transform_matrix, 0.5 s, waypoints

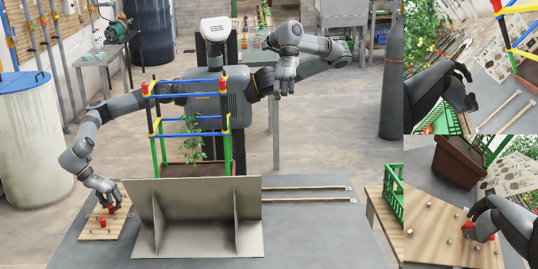R 522 -379 45, 0 5 -100, 23 97 5, 30, tips 17 24 124, 26 71 124, 6 70 125, -13 40 67. L 439 248 400, 0 1 -100, -98 18 0, 14, tips 17 -25 107, 26 -68 109, 6 -43 75, -13 -40 67. Base. Camera 1858 151 910, -91 -12 -40, -9 99 -8
right matrix: -0.973 0.229 0.004 0.522 0.229 0.972 0.054 -0.379 0.009 0.053 -0.999 0.045; gripper: 0.030; thumb: 0.017 0.024 0.124; index: 0.026 0.071 0.124; middle: 0.006 0.070 0.125; ring: -0.013 0.040 0.067
left matrix: -0.180 -0.984 0.002 0.439 -0.984 0.180 0.006 0.248 -0.007 -0.001 -1.000 0.400; gripper: 0.014; thumb: 0.017 -0.025 0.107; index: 0.026 -0.068 0.109; middle: 0.006 -0.043 0.075; ring: -0.013 -0.040 0.067
base: 0.000 0.000 0.000

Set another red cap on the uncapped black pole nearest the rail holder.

right matrix: -0.973 0.229 0.006 0.522 0.229 0.972 0.054 -0.379 0.007 0.053 -0.999 0.040; gripper: 0.015; thumb: 0.017 0.030 0.123; index: 0.025 0.064 0.124; middle: 0.006 0.061 0.125; ring: -0.013 0.040 0.066
left middle: 0.006 -0.043 0.074
